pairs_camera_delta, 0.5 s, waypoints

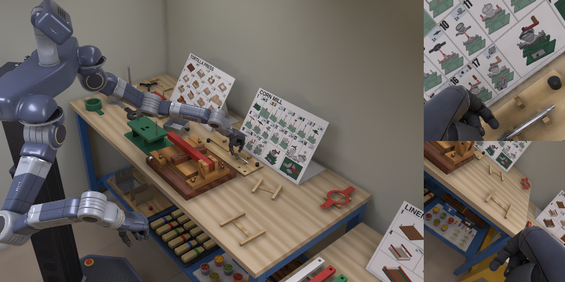R -234 302 1303, 0 84 55, 79 -34 52, 11, tips 15 29 124, 15 66 126, 6 43 74, -10 40 66, -22 39 59. L 114 48 1995, -2 84 54, -78 32 -53, 14, tips 15 -26 124, 15 -67 125, 6 -44 74, -10 -40 66, -21 -39 60. Base. Camera 1172, 1 -84 -54

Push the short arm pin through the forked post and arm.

R: position x=+0 y=+0 z=+0 grip=-1 thumb thumb_x=+0 thumb_y=+0 thumb_z=+0 index index_x=+0 index_y=+0 index_z=+0 middle middle_x=+0 middle_y=+0 middle_z=+0 ring ring_x=+0 ring_y=+0 ring_z=-1 little little_x=+0 little_y=+0 little_z=+0 | L: position x=-1 y=+14 z=+10 rotation rx=+0.0 ry=+0.1 rz=-0.1 thumb thumb_x=+0 thumb_y=+0 thumb_z=+0 index index_x=+0 index_y=-1 index_z=+0 middle middle_x=+0 middle_y=+0 middle_z=+1 ring ring_x=+0 ring_y=+0 ring_z=+0 little little_x=+1 little_y=+0 little_z=+0 | base forward=+0 left=+0 turn_left=+0.0
